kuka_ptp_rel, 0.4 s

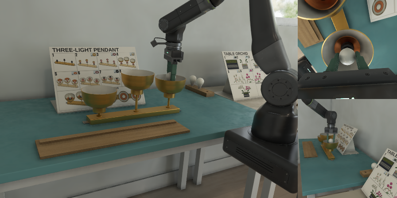R joints -29 30 91 0 60 134, 491 163 167, 0 0 -100, 97 -26 0, 43. Torso joints 379. Base. Camera -500 825 416, 83 -47 -29, -47 -88 6

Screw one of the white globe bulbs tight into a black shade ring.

PTP_REL {A1 -0.15, A2 -0.26, A3 0.52, A4 -0.13, A5 -0.68, A6 26.58}
GRIP(40.3)
